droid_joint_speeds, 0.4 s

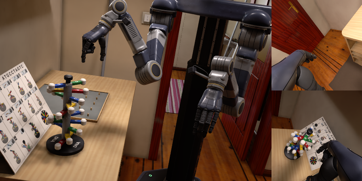R joints -10 54 41 118 -33 -115 -31, 437 -362 1086, 1 0 -100, 90 -43 1, 50, tips 15 2 125, 15 91 126, 6 44 74, -10 40 66, -22 39 59. L joints -9 18 -5 114 -7 -96 12, 472 127 950, 0 0 -100, -100 0 0, 96, tips 15 12 123, 21 -106 124, 4 -106 125, -13 -107 122, -28 -104 102. Torso joints 614. Base. Camera 1460 254 1417, -87 -35 -35, -41 90 12

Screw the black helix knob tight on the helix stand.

[-0.06, 0.05, 0.10, 0.05, -0.07, 0.00, -0.13, 0.48, 0.000, 0.000, 0.000, 0.000, 0.000, 0.000, 0.000, 0.000, 0.000, 0.000, 0.000, 0.000, 0.000, 0.000, 0.000, 0.00, 0.00, 0.00, 0.00, 0.00, 0.00, 0.00, 0.00, 0.000, 0.000, 0.000, 0.000, 0.000, 0.000, 0.000, 0.000, 0.000, 0.000, 0.000, 0.000, 0.000, 0.000, 0.000, -0.001, 0.000, 0.000, 0.000]
